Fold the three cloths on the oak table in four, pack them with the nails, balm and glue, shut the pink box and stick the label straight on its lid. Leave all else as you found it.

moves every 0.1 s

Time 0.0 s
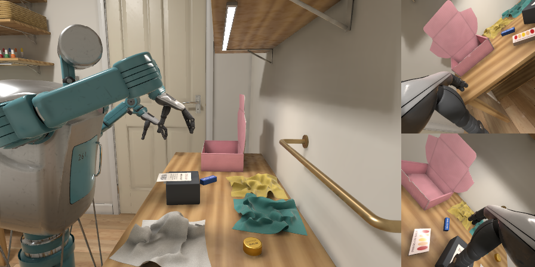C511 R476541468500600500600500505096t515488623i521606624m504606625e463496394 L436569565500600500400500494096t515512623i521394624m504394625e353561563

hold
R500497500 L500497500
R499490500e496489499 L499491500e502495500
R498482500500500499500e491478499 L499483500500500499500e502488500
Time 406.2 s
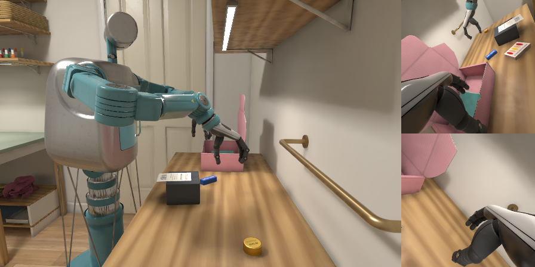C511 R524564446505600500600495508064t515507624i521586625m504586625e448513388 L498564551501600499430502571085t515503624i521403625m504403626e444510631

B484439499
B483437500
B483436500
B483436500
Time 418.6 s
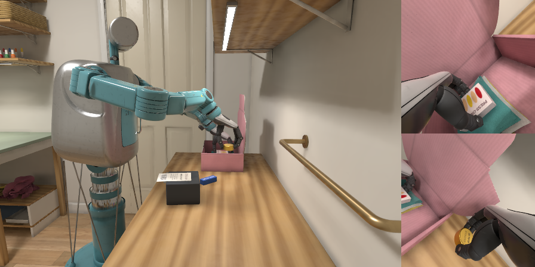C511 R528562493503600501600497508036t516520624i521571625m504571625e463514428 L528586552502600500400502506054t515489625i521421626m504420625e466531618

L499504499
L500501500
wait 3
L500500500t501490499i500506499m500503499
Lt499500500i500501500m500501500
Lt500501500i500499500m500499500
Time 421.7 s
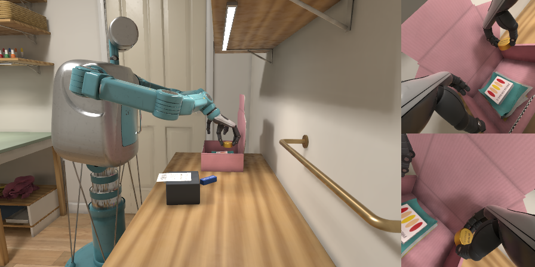C511 R531565519505600499600495498036t515520624i521571625m504572625e471517453 L521562572502600499404502528072t515497625i521409626m504410625e455516639

R502516514e500507514 L494494525500510500500
R501516510e499508511 L495497519500508500500
R501512506e499505507 L497498513500505500500
R500507503 L498500507500503500500
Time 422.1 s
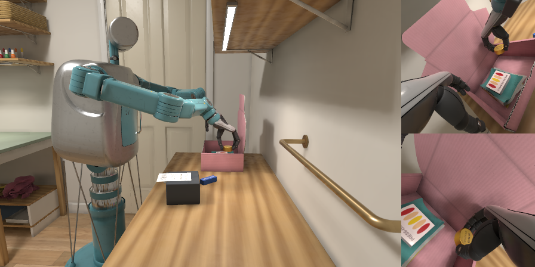C511 R531572524505600499600495498036t515520624i521571625m504572625e471520459 L519560580502600499408502540072t515497625i521409626m504410625e448513646

hold
hold
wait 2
R501504500
R501509500
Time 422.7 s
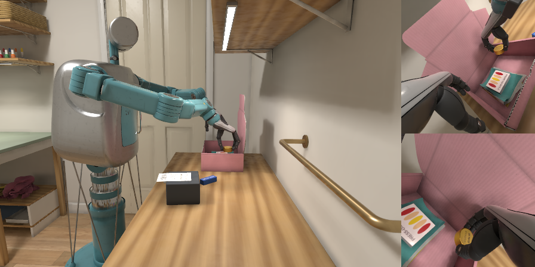C511 R531572524505600499600495498036t515520624i521571625m504572625e471520459 L519561581502600499408502540072t515497625i521409626m504410625e448513646

R500515500
R500518500
R501520501
R501520501
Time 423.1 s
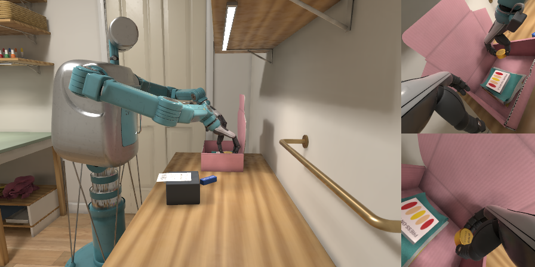C511 R532580524505600499600495498036t515520624i521571625m504572625e470524460 L519561581502600499408502540072t515497625i521409626m504410625e448513646

R500521500
R500520500
R500519500
R500516500
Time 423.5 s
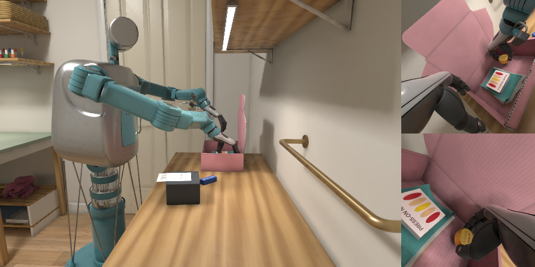C511 R532588524505600499600495498036t515520624i521571625m504572625e468528462 L519561581502600499408502540072t515497625i521409626m504410625e448513646

R500512500e499503502
R500508500e500501502
R501504500e500500501 L500499500
hold
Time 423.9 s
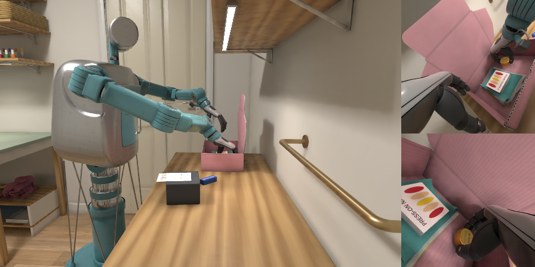C511 R532592524505600499600495498036t515520624i521571625m504572625e468529463 L519561581502600499408502540072t515497625i521409626m504410625e448513646

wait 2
Rt501509499i500494499m500496499
Rt500501500i500499500m500499500
Rt500499500i500501500m500501500
Rt500499500i500502500m500502500
Rt500499500i500502500m500503500
Rt500498500i500503500m500503500
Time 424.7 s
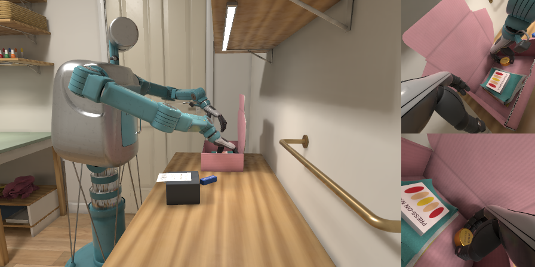C511 R532592524505600499600495498041t515518624i521573626m504574625e468529463 L519560581502600499408502540072t515497625i521409626m504410625e448513646

Rt500494500i500507500m500506500
Rt500496500
hold
hold
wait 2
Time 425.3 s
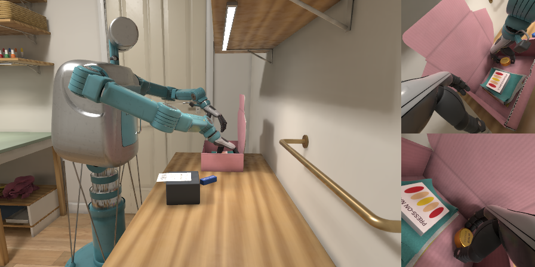C511 R532592524505600499600495498052t515514624i521580626m504580625e468529463 L519560581502600499408502540072t515497625i521409626m504410625e448513646

R500492500
R499484500
R499474500
R498468500
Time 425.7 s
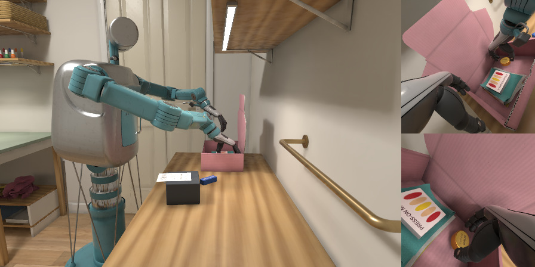C511 R532586524505600500600495498052t515514624i521580626m504580625e469527461 L519560581502600499408502540072t515497625i521409626m504410625e448513646

R498463498
R496464495500501500500e505482489
R494467490e504482485
R492472485500503501500
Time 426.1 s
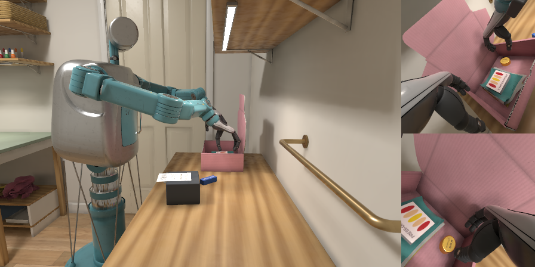C511 R530571522506600500600494497052t515514624i521580626m504580625e471520456 L519560581502600499408502540072t515497625i521409626m504410625e448513646

R489481480500508501500
R487490476500514501500
R485495471500516501500
R485497468500516501500
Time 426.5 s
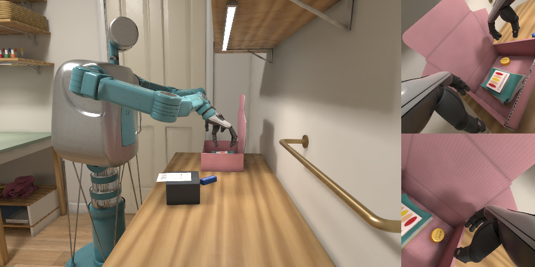C511 R526565514505600499598495483052t515514624i521580626m504580625e470519449 L519560581502600499408502540072t515497625i521409626m504410625e448513646

R484498467500516501500e495500480
R484499467500516501500
R484499468500516501500
R484500470500517501500
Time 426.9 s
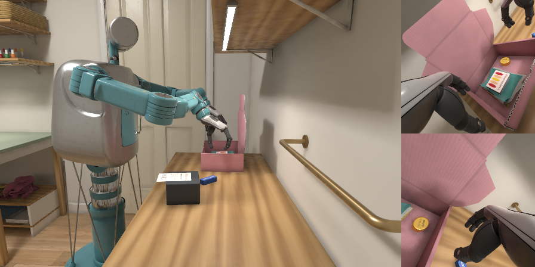C511 R518564498504600499591496458052t515514624i521580626m504580625e467519440 L519560581502600499408502540072t515497625i521409626m504410625e448513646

R485504472499517501500
R486507474499517501500
R486511476500517501500e494507492
R486515478500517501500e495503492
